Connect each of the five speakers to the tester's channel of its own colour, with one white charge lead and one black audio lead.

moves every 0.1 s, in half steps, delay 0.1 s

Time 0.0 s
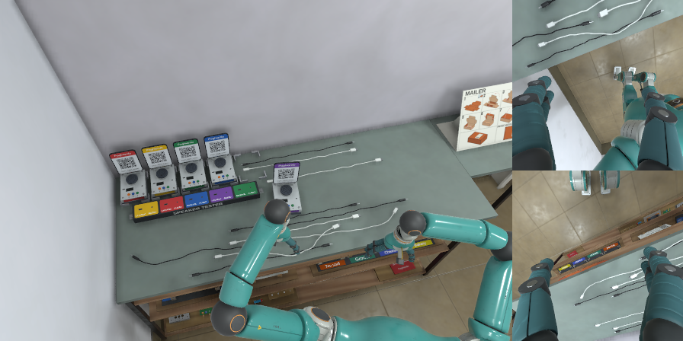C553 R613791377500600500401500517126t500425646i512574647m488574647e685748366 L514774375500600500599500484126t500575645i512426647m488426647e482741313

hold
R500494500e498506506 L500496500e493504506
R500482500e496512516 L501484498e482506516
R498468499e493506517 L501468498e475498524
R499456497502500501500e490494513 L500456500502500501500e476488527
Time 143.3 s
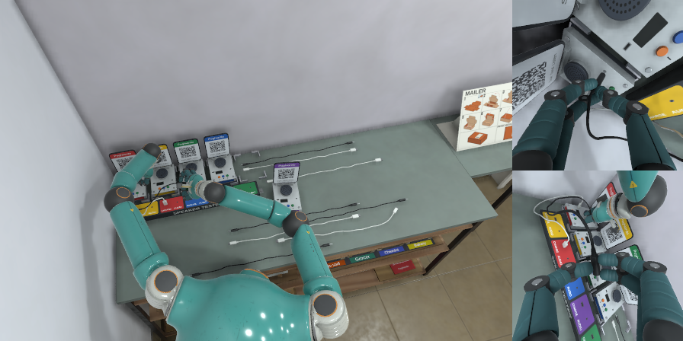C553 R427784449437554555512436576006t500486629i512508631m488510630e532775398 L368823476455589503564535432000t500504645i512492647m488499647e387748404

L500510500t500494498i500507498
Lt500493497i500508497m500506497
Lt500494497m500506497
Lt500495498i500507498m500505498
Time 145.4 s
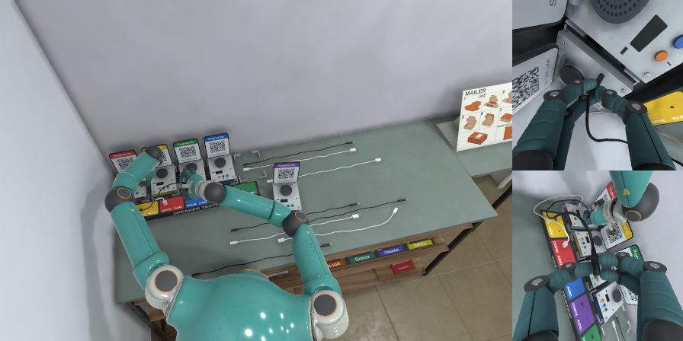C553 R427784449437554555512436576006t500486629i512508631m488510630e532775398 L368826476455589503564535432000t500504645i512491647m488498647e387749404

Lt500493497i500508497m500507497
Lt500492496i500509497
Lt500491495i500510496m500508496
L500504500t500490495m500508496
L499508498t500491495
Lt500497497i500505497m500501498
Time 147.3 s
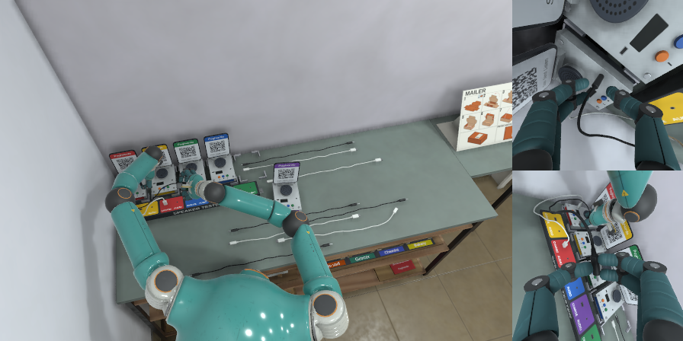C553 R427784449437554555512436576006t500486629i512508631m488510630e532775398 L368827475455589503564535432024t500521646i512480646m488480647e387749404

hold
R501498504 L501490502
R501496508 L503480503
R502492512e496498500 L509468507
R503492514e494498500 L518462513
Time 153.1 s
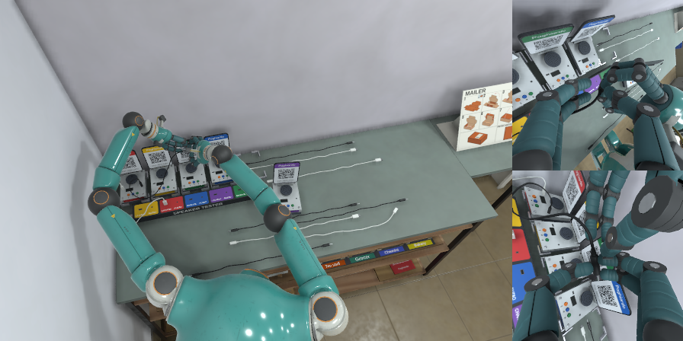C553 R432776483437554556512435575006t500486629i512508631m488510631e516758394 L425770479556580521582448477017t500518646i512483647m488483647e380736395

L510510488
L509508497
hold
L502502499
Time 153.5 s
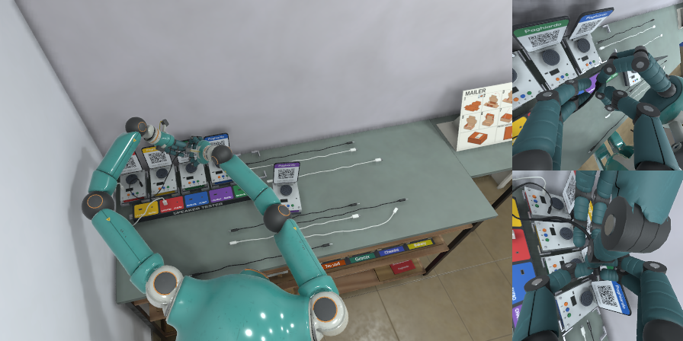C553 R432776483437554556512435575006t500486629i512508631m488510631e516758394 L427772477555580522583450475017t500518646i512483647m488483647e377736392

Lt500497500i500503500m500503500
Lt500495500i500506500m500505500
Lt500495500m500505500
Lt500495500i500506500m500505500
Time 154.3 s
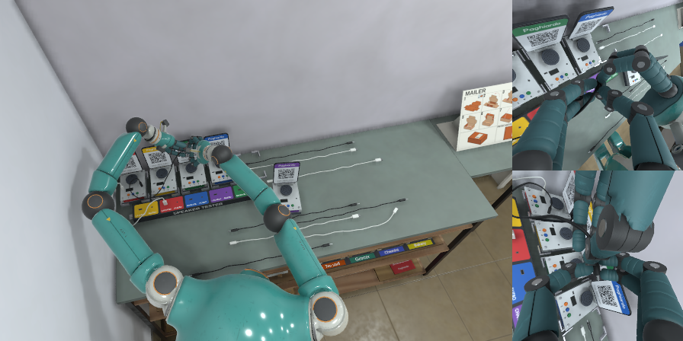C553 R432776483437554556512435575006t500486629i512508630m488510631e516758394 L427772476555580522583450475001t500509646i512492648m488491647e377736392

Ri500496498m500495497 Lt500500499i500501499m500506500
Lt500500499m500506499
L500500500t500496498i500505498m500502498
Lt500487495i500511496m500507496
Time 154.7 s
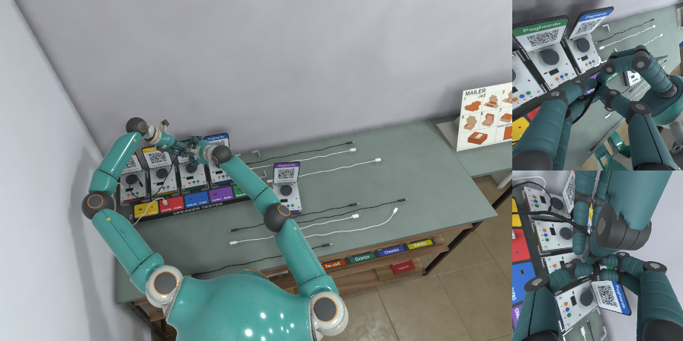C553 R432776483437554556512435575006t500486629i512508630m488510630e516758394 L427772476555580522583450475000t500509646i512491647m488496647e377736392

Lt500480491i500516493m500512494
Lt500478488i500519491m500514493
hold
Lt500482490i500518492m500511494
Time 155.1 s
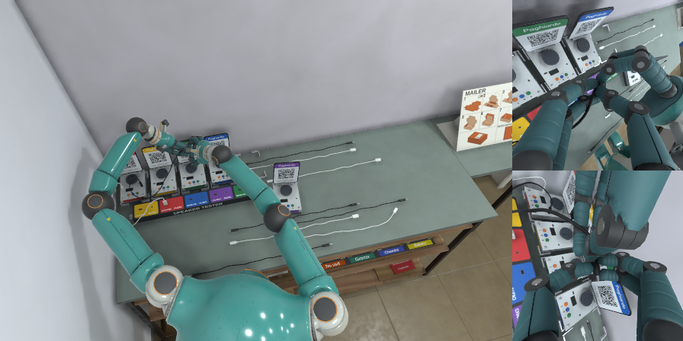C553 R432776483437554556512435575006t500486629i512508631m488510630e516758394 L427772476555580522583450475000t500505645i512492647m488499645e377736392

Lt500488494i500513495m500506497
Lt500492496i500510496m500503498
hold
Lt500491496
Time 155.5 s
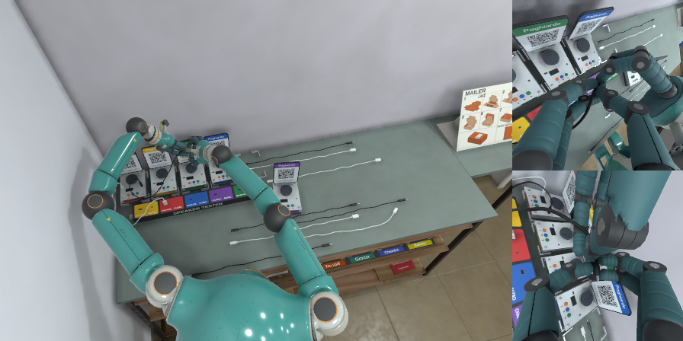C553 R432776483437554556512435575006t500486630i512508631m488510630e516758394 L427772476555580522583450475000t500505645i512492647m488499645e377736392

hold
Rt500504498i500497499m500496499
Rt500502499i500499499m500498499
Rt500499500i500501500m500501500
Rt500498500i500502500m500502500
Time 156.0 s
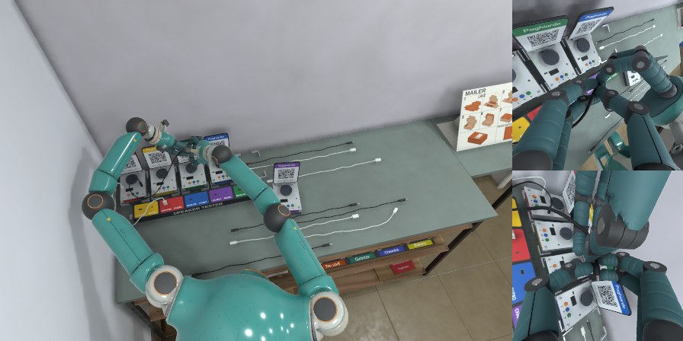C553 R432776483437554556512435575006t500486630i512508631m488510630e516758394 L427772476555580522583450475000t500505645i512492647m488498645e377736392

Rt500497500i500503500m500503500
Rt500496500i500504500m500504500
Rt500492500i500511500m500509500
Rt500494500
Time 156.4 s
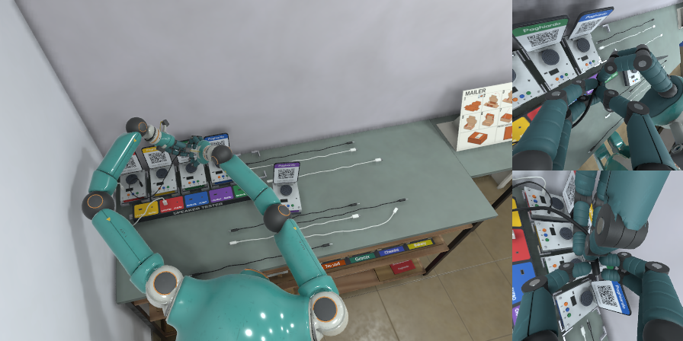C553 R432776483437554556512435575012t500482630i512511631m488512630e516758394 L427772476555580522583450475000t500505645i512492647m488498645e377736392

Rt500498499
hold
Rt500501500
hold
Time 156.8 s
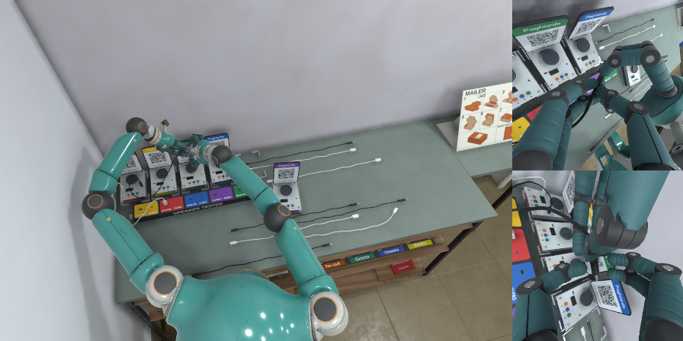C553 R432776483437554556512435575025t500478630i512521631m488520630e516758394 L427772476555580522583450475000t500505645i512492647m488498645e377736392

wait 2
R523506500 L500472500
R550512496 L499444498501502502500
R574516487e598554528 L499426496501506515500
R583516477e608558520 L494426489502510527500
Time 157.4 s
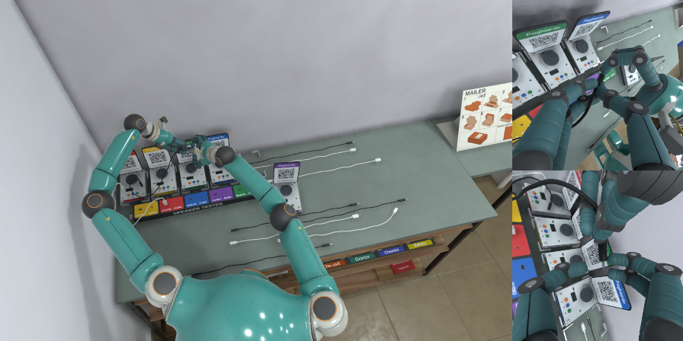C553 R437778483437554556512435575025t500478630i512521631m488520630e524762397 L426766476555581522583450474000t500505645i512492647m488498645e378735393

R589512469e610552510 L485458476502512533500
R587512459e607546501 L473506463501512536500
R583508454e600540495 L471540462500514534500
R583508454e596536488 L475564467497516533500
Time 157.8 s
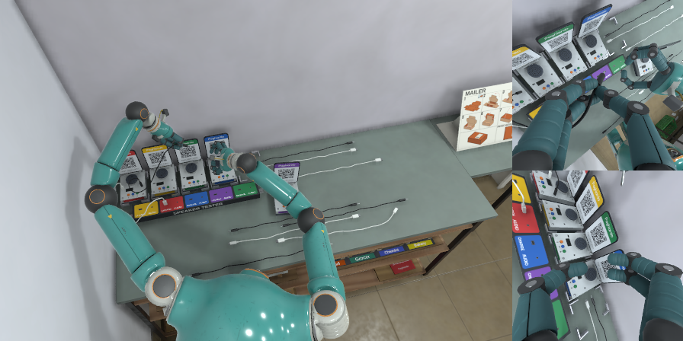C553 R456781476437554556512435575025t500478630i512521631m488520630e548774400 L423758471536591519590471467000t500505645i512492647m488498645e381728392

R584508451 L479576474495516534500
R582502450 L485574478495516534500e497502499
R580504447498500501500 L487576477494516534500
R580502445 L486576480494516534500
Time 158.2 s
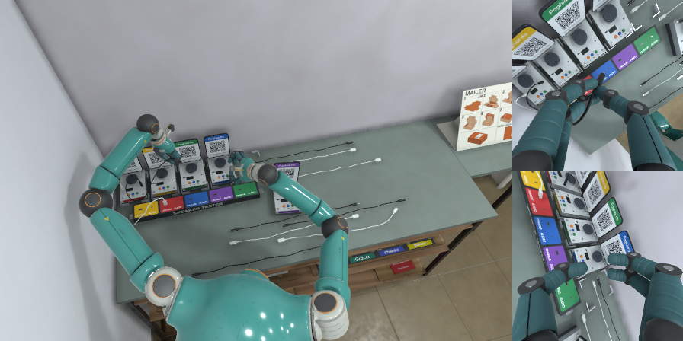C553 R475783466438554556511435575025t500478630i512521631m488520630e569781396 L418774465514598514590493456000t500505645i512492647m488498645e379729390

R580502445 L486578480493516533500
R578502445 L489578481492516531500
R580502445e575514451 L489580483491516533500
R577502443e573512445 L490580485488516532500
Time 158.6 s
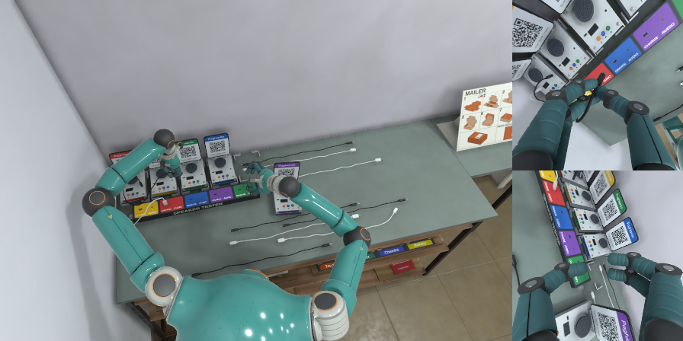C553 R495783452438554556512435575025t500478630i512521631m488520630e591785384 L414793460487599507581515444000t500505645i512492647m488498645e381733394

R576502442e574506440 L492580484487516533500
R575502442498498501500e571500437 L490580485488514530500
R561502452 L491570488492510520500
R542498465 L495554491495506510500
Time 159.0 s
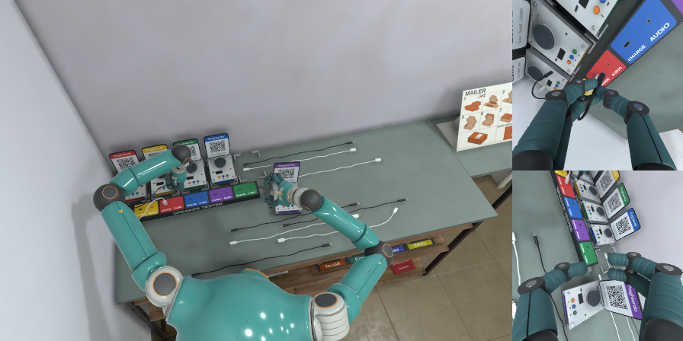C553 R510784440437554556512436576025t500478630i512521631m488520630e603786374 L411809456467594502571526434000t500505645i512492647m488498645e385737399

R521500482 L498532494
R507500495 L500510500
hold
hold
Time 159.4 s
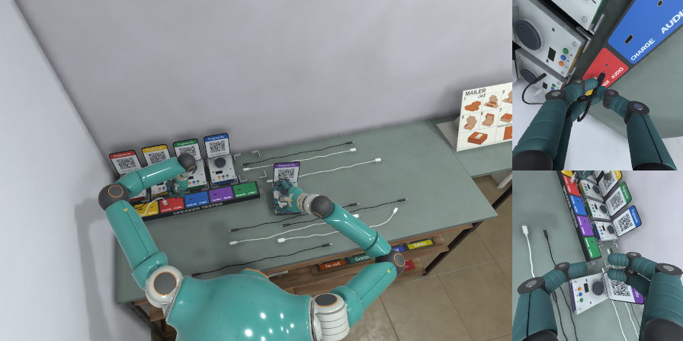C553 R515784435437554555511436576025t500478630i512521631m488520630e609786368 L410816455463593501568528432000t500505645i512492647m488498645e386740401

hold
hold
L502508499503500503500
L503518501506500504500
L502520499503500503500
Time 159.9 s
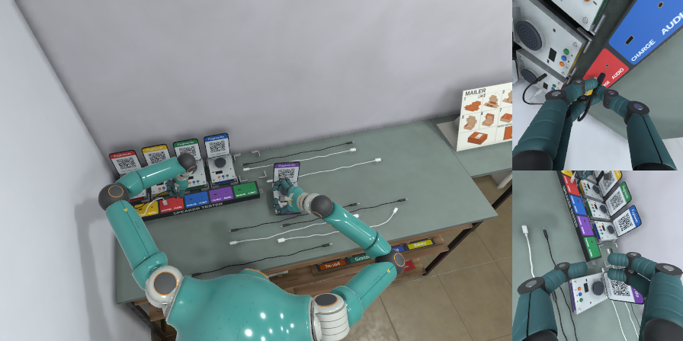C553 R515784435437554555511436576025t500478630i512521631m488520630e609786368 L411817455462592502568529432000t500505645i512492647m488498645e386740401

L500518500
L500512500
L500508500
hold
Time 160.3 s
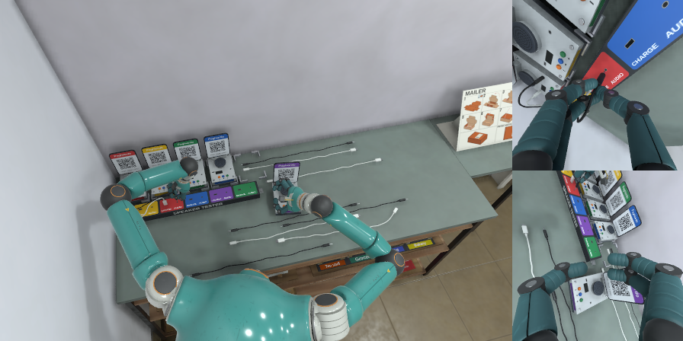C553 R515784435437554555511436576025t500478630i512521631m488520630e609786368 L411821455461592503567531433000t500505645i512492647m488498645e387741402

hold
hold
L500506500499500503500
L499512498498500505500
L499512498
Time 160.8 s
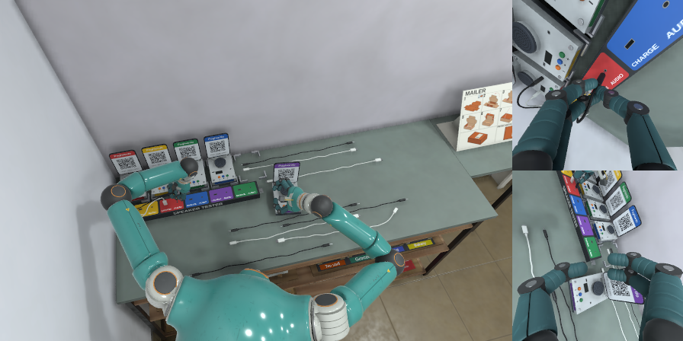C553 R515784435437554555511436576025t500478630i512521631m488520630e609786368 L411822455460592503567531433000t500505645i512492647m488498645e387742402

L498508501
L498512501
L500516500
hold
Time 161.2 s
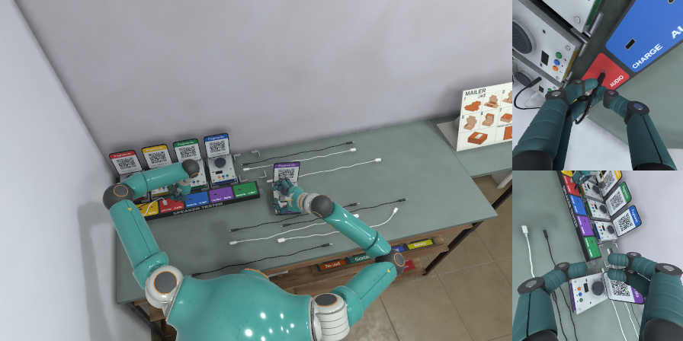C553 R515784435437554555511436576025t500478630i512521631m488520630e609786368 L410824455459591502566532432000t500505645i512492647m488498645e388743403

L500506500498500501500t500489495i500512495m500506498
Lt500487493i500513494m500508496
L497504499t500485492i500515493m500509496
Lt500482490i500517492m500512494
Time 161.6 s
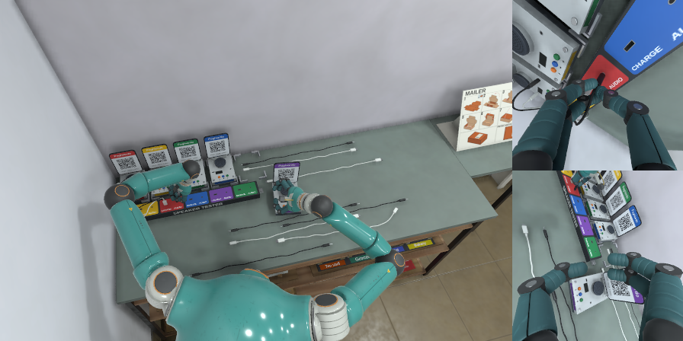C553 R516784435437554555511436576025t500478630i512521631m488520630e609786368 L411825455458591502566532432000t500505645i512492647m488498645e389744404

L499506498t500481489i500519491m500513494
L499510498e503498501
L499514496m500512494e503498501
L499514496
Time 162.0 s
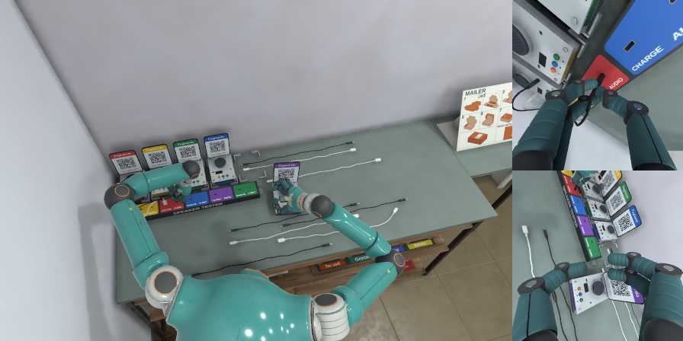C553 R515784435437554555511436576025t500478630i512521631m488520630e609786368 L411826455458591502566532432000t500504644i512492647m488500645e389743404

L499516496
L497516497
hold
hold
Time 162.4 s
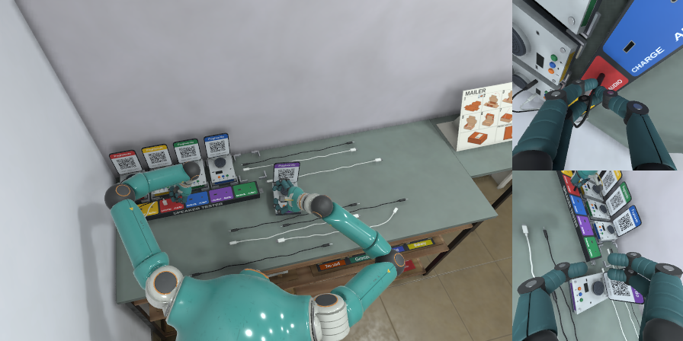C553 R516784435437554555511436576025t500478630i512521631m488520630e609786368 L411827455458591502566532432000t500504644i512492647m488500645e389744404

L499508498
L499504498
L499500498
L500498500
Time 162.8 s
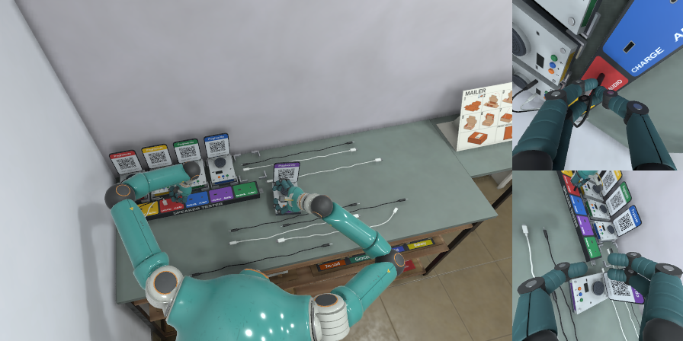C553 R515784435437554555511436576025t500478630i512521631m488520630e609786368 L411827455458591502566532432000t500504644i512492647m488500645e389744404

L500496500
Lt500484491i500517492m500510495
Lt500486493i500515494m500508496
Lt500484491i500516492m500509495
Lt500481489i500519491m500512493
L499504498
L499506498
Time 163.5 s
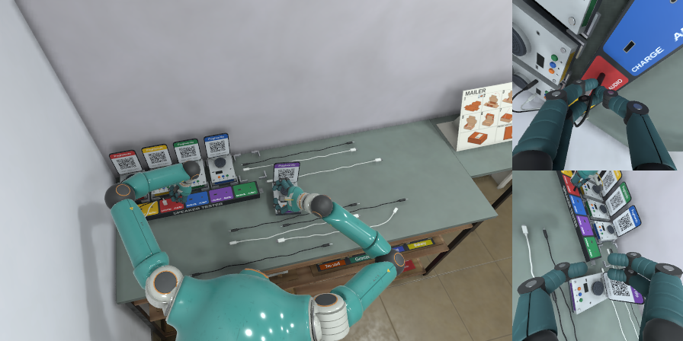C553 R515784435437554555511436576025t500478630i512521631m488520630e609786368 L411826455458591501566531432000t500504645i512492647m488500645e389743404

L500506500t500489493i500512494m500504497
Lt500505499i500498498m500490501
L499506498t500516501i500489499m500481502
Lt500518501i500488499m500480502
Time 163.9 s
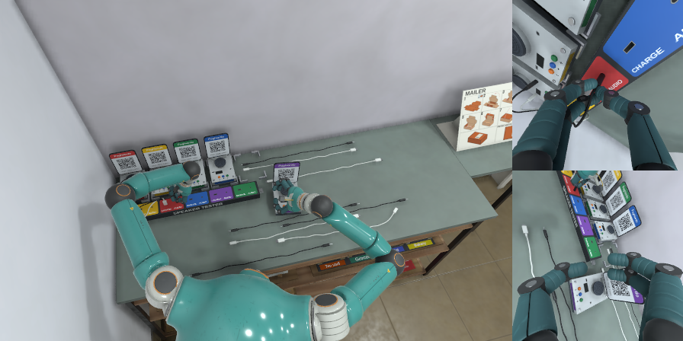C553 R515784435437554555511436576025t500478630i512521631m488520630e609786368 L411827455458591502566532432000t500506644i512491646m488497645e389744404

Lt500517501i500487500m500486501
Lt500506500i500493500
Li500498500m500499500
hold
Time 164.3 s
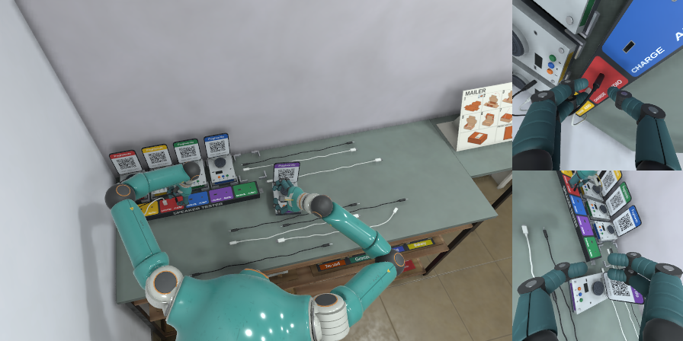C553 R515784435437554555511436576025t500478630i512521631m488520630e609786368 L410827455458591501566531432026t500523645i512478646m488480646e389744404

hold
hold
R500474500 L501494502
R499446498498502501500 L501488502
R495438498491508503500 L501482502
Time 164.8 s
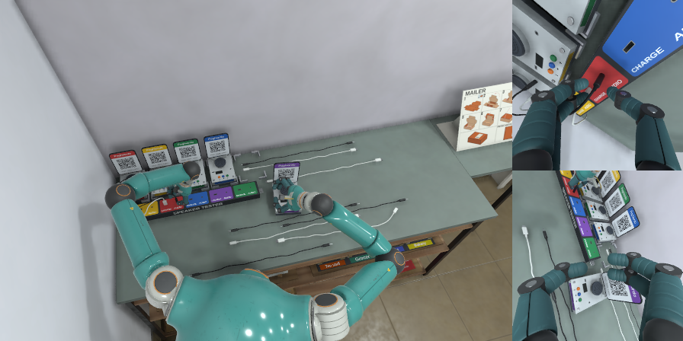C553 R515780435437554555512436576025t500478630i512521631m488520630e609784369 L411827455458591501566531432025t500522645i512479646m488480646e389744404

R492444496481514505500 L503480501
R490450497475518507500 L507478506
R490456495472520510500t500496500i500504500m500504500 L511478511t500497500i500503500m500503500
R487462494472520510500t500494500i500506500m500507500 L514478514t500498500i500501500m500502500
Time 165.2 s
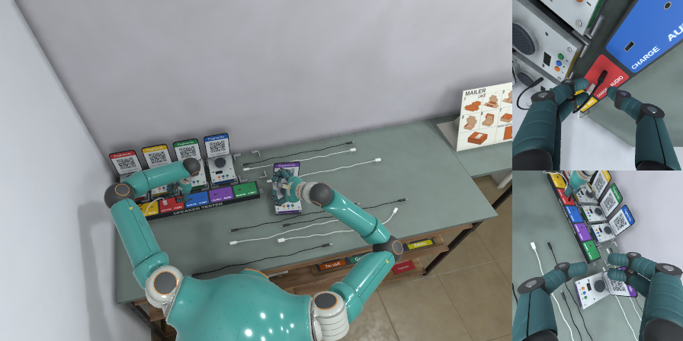C553 R514768434440560553523449583025t500478630i512521631m488520630e606775376 L412822456458591501566531432025t500522645i512479646m488480646e389742404

R485464493472522510500i500506500 L515476518t500491497i500506498m500507498
R479468489473524508500 L515474518t500499500i500500501m500501500
R474472486473524508500 L515474518t500493498i500506499m500506498
R468480484474524510500 L515470518t500502502i500500501m500498501
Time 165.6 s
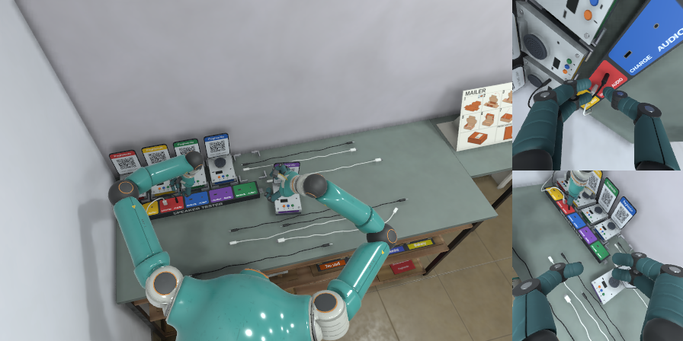C553 R510760432444566550541470586037t500473630i512527631m488527631e600767382 L415817460458591501566531432016t500517644i512482646m488484646e392741405

R465490481474524510500 L514466514t500496499i500503499m500504499
R465502481473524508500 L514458508501498497500t500503502i500499501m500497501
R465510481475526507500 L516454503504496492500m500498501
R468516482475526507500 L515460501504492488500
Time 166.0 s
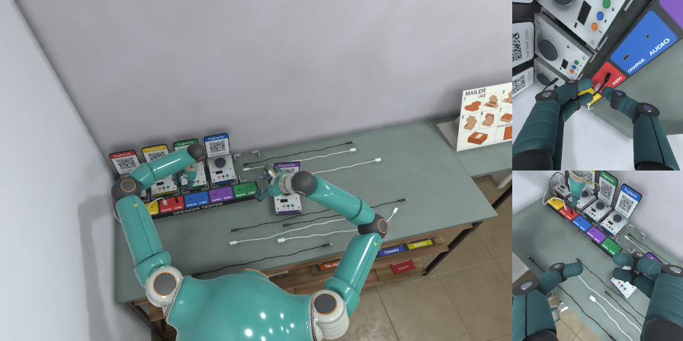C553 R502759428448573545558491581038t500472630i512527631m488527631e592761388 L418808463460592502567531433013t500516645i512484646m488485646e395738406

R470520481475526507500 L515468501505490485500
R471526485477528507500 L517472500504488483500
R471526485477528507500 L520474501504488482500
R474528486477528507500 L522474501506490481500
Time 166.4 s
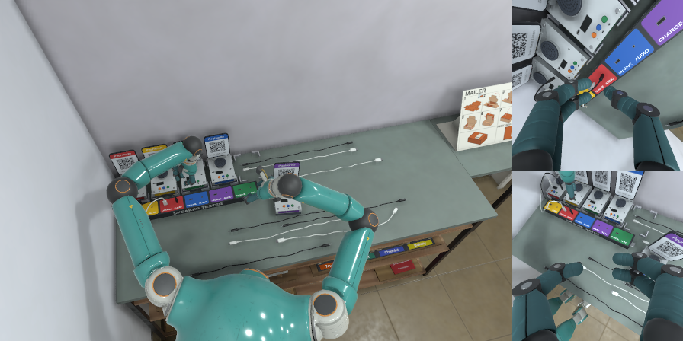C553 R495765424454579541575510565038t500472630i512527631m488527631e584760393 L423800463473596502577523440017t500518646i512483647m488483647e393735404

R476530488476528505500 L522476501506490481500
R478532487478528504500 L523478500504488482500
R479534489478530504500 L523478500502488482500e498486494
R479532491479530506500 L524478502502488482500e497486493
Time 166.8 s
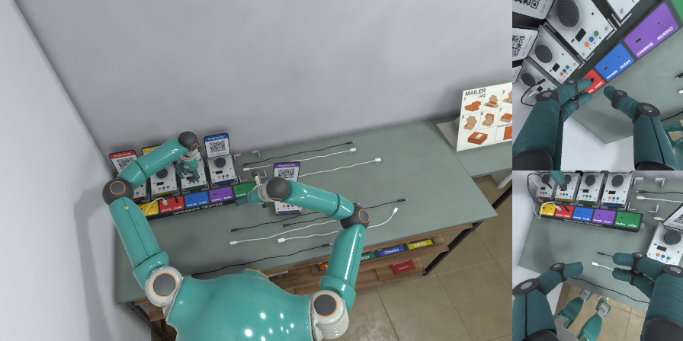C553 R490771421459584537585521547038t500472630i512527631m488527631e579761395 L428796463485599504583515447017t500518646i512483647m488483647e391734402

R481534490481530505500 L526480501502488482500e493496492
R481534490480530503500 L526480501501488480500
R481536490480530503500 L526482501501488480500
R482536492480532503500 L526484501502490482500
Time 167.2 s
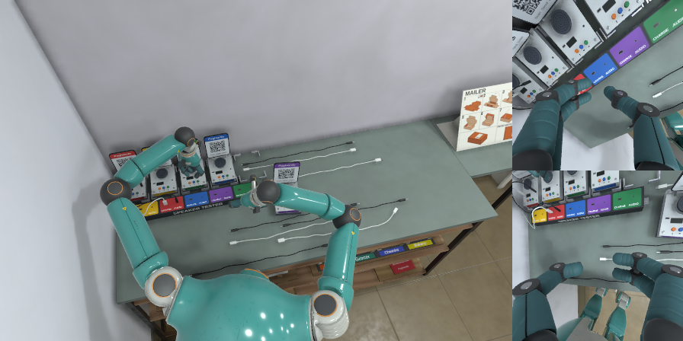C553 R486779419464588532593530522038t500472630i512527631m488527631e573763397 L434791463498600504589503455017t500518646i512483647m488483647e390732401

R485536493481532501500 L527482498502490482500
R485536493481532501500 L527482498499488481500
R486538490483532500500e486496503 L528484500499488481500
R486538492483532500500e489494504 L529484502499488481500
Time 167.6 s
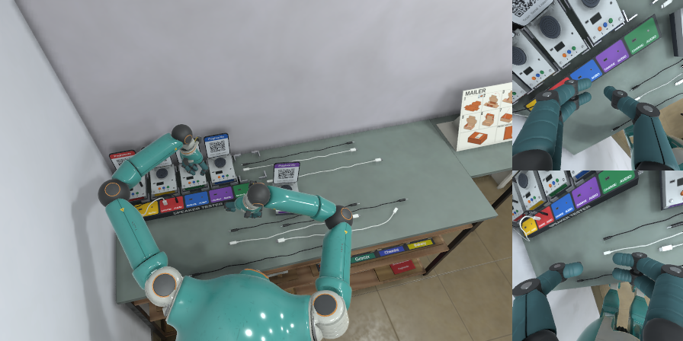C553 R482789417471592526594532491038t500472630i512527631m488527631e567766399 L441787463513599505593489464017t500518646i512483647m488483647e389732400

R487536494484532502500e484506504 L528484500499490481500
R487540494483532500500 L526486501499490481500
R487538494485534499500 L529482502499488481500
R487538494485534499500 L528486500497488482500
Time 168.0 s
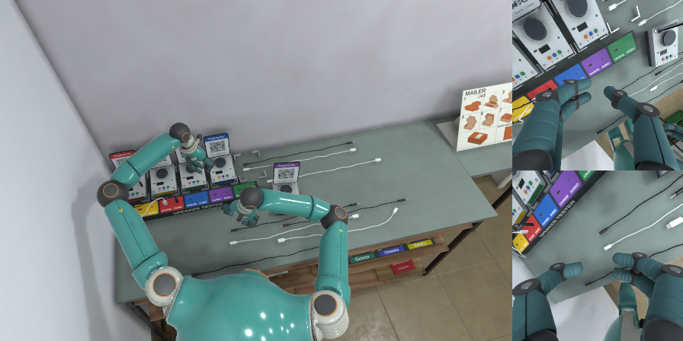C553 R480797416477595520588529464038t500472630i512527631m488527631e563768399 L447783463527596506593476472017t500518646i512483647m488483647e388733400

R490540495487534499500 L530486500497490482500
R492540495486534497500e485500501 L530488500497490482500
R492540495486534497500e488492502 L530488500497490480500
R490538497489534498500 L528486500495490481500
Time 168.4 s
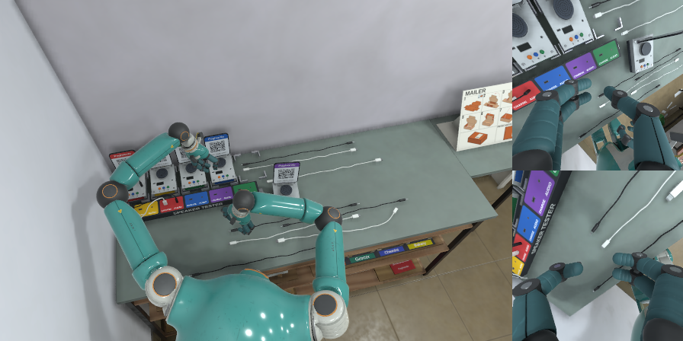C553 R478806414483597515576522439038t500472630i512527631m488527631e559769400 L454780463540591507590462480017t500518646i512483647m488483647e387734400

R490540497488534496500 L528488500496490482500
R492540496488534496500 L530486501495490481500
R494540496488534496500 L530488501495490481500
R495540498490534495500 L530488501495490481500
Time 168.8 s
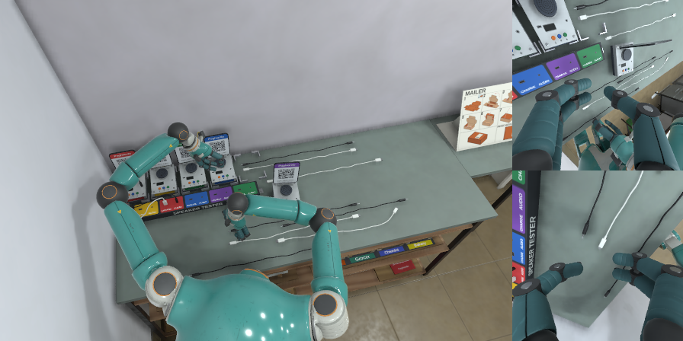C553 R476814414489599510560515422038t500472630i512527631m488527631e555773400 L460777463550586507586450488017t500518646i512483647m488483647e387735400

R493540498492534495500 L530488500495490481500
R495542498491536493500 L530490500495490481500
R496542500491536493500 L530490500493490481500
R496542500491534493500 L532488501493492481500e503500503
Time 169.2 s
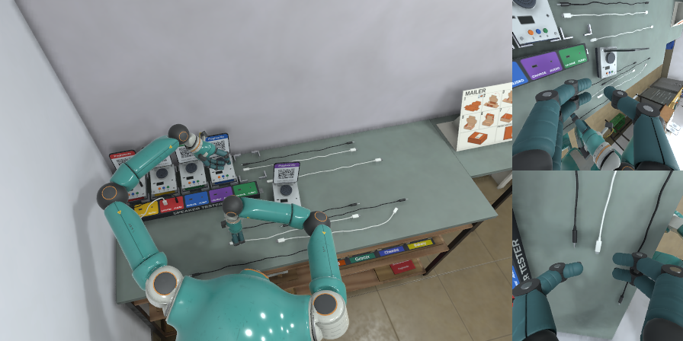C553 R475823413495600504537505407038t500472630i512527631m488527631e551777399 L467774464562578508579438497017t500518646i512483647m488483647e386737400

R497544499493532494500 L532488501494494483500
R499546498497520497500 L532490501497496491500
R497546499499508498500 L528490500
R500530500 L517494500
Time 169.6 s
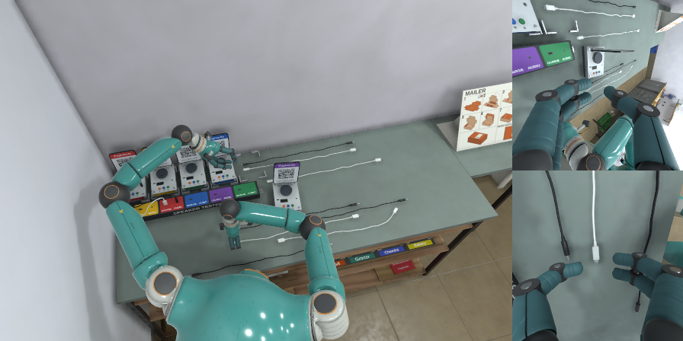C553 R475835413500600500519500402038t500472630i512527631m488527631e547784397 L475772464569572507572431502017t500518646i512483647m488483647e388737402

R500510500 L504498500
hold
hold
R493524503500498500500t500506500i500496500m500496500
R484548504498496501500i500495500m500495500
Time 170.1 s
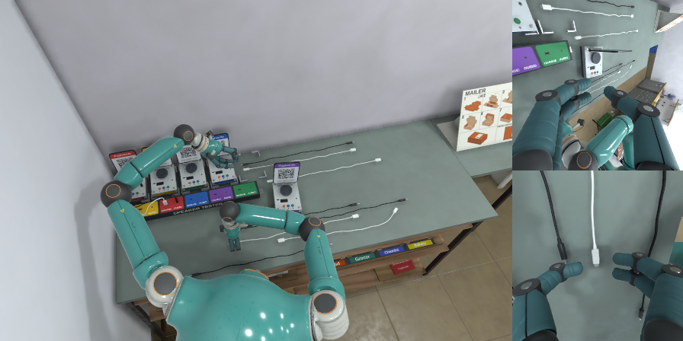C553 R474836413500600500519500402038t500472630i512527631m488527631e546785397 L475771464569572508572431502017t500518646i512483647m488483647e389736402

R488546502i500495500m500495500
R496530501t500499500i500499500m500500499
R500520500t500500499i500499499m500499499
R500516500t500500499i500498500m500498500
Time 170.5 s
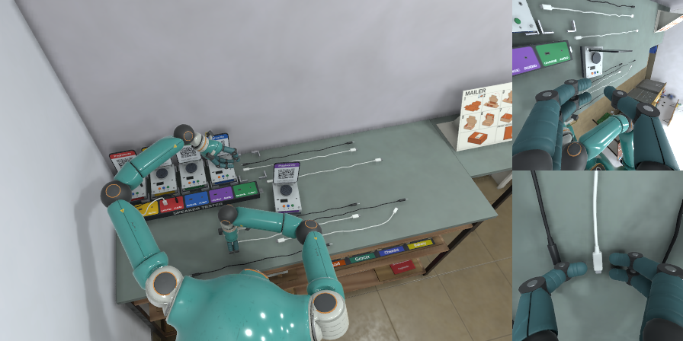C553 R473845413500600499520499402028t500477630i512522631m488523630e545788396 L475771464569572507572431502017t500518646i512483647m488483647e389736402

Rt500499499m500499500
Rt500501500i500497500m500497500
Rt500504499i500495499m500496499
hold
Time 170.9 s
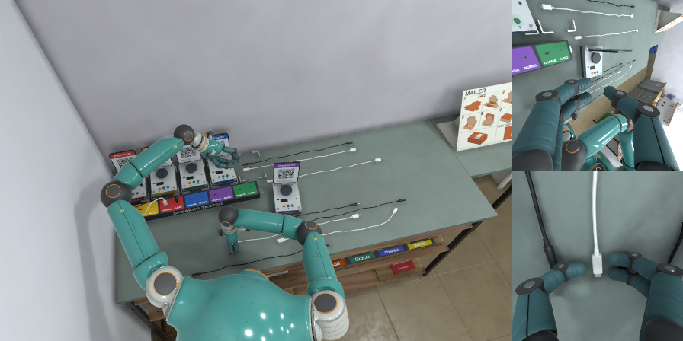C553 R473846413500600499520499402028t500477628i512521630m488522630e545789396 L475771464569572508573431502017t500518646i512483647m488483647e389736402

Rm500496499
Rt500503500i500497500m500497500
hold
Rt500502500i500498500m500498500
Rt500502500i500498500m500497500
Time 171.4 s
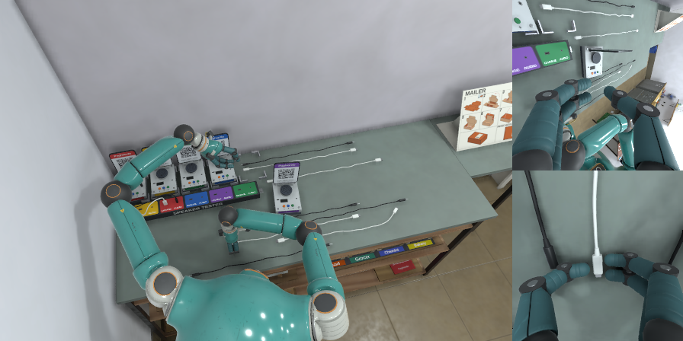C553 R472846413500600500520500402017t500482627i512516629m488517629e545789396 L475771464569572507573431502017t500518646i512483647m488483647e389737402

Rt500502500i500498500
Rt500502500i500497500
Rt500503500m500498500
Ri500497500
R500500500m500498501
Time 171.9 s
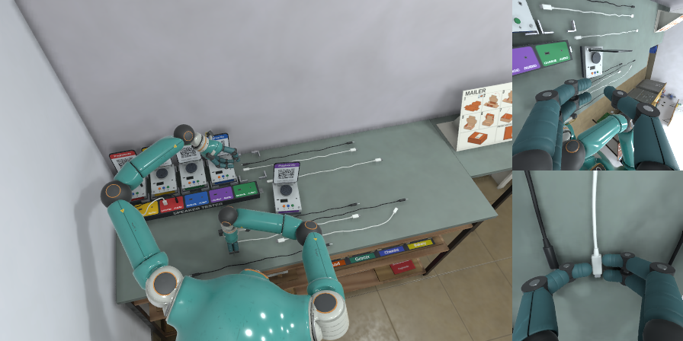C553 R472846413500600500520500402012t500485627i512513628m488514628e545789396 L475771464569572508573431502017t500518646i512483647m488483647e389736402

Rt500502500m500498501
Ri500498500m500497500
Rt500503499i500497500
Rm500497500
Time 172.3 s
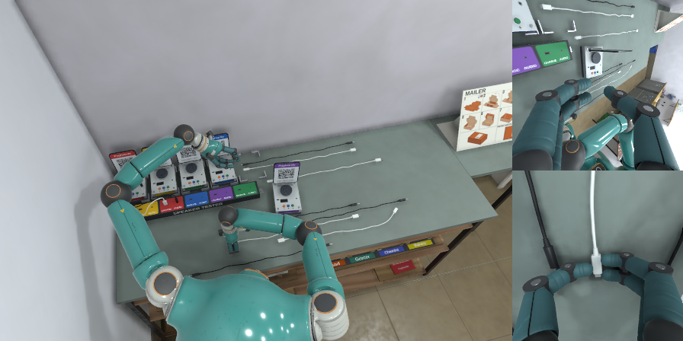C553 R472846413500600499520499402010t500486628i512512629m488513629e545789396 L475771464569572508573431502017t500518646i512483647m488483647e389736402

Rt500503499
Ri500497499
Rt500504499m500497499
R500500500
R500498500i500497499
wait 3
